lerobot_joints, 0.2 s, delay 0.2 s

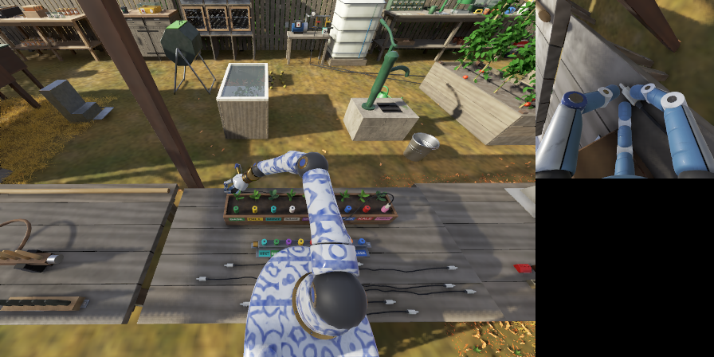R joints 2 78 38 74 18 27 79, 580 361 24, 2 71 -71, -1 -71 -71, 17, tips 0 -16 147, 14 9 146, -14 8 147. Torso joints 588. Base. Head 0 51. Camera 16 151 826, 63 0 -78, 0 -100 0
{"j1.pos": 2.5, "j2.pos": 78.0, "j3.pos": 37.5, "j4.pos": 73.9, "j5.pos": 18.4, "j6.pos": 26.5, "j7.pos": 79.5, "grip.pos": 12, "thumb_x.pos": 0.0, "thumb_y.pos": -16.2, "thumb_z.pos": 146.7, "index_x.pos": 13.8, "index_y.pos": 8.6, "index_z.pos": 146.4, "middle_x.pos": -14.3, "middle_y.pos": 8.4, "middle_z.pos": 146.6, "t1.pos": 587.5, "forward.pos": 0.0, "left.pos": 0.0, "turn_left.pos": 0.0, "pan.pos": -0.3, "tilt.pos": 51.1}

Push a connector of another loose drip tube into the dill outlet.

{"j1.pos": 2.1, "j2.pos": 79.3, "j3.pos": 37.4, "j4.pos": 72.9, "j5.pos": 18.4, "j6.pos": 26.3, "j7.pos": 78.9, "grip.pos": 12, "thumb_x.pos": 0.0, "thumb_y.pos": -16.2, "thumb_z.pos": 146.7, "index_x.pos": 14.8, "index_y.pos": 8.4, "index_z.pos": 146.9, "middle_x.pos": -14.4, "middle_y.pos": 8.6, "middle_z.pos": 146.9, "t1.pos": 587.4, "forward.pos": 0.0, "left.pos": -0.1, "turn_left.pos": 0.0, "pan.pos": -0.2, "tilt.pos": 51.1}
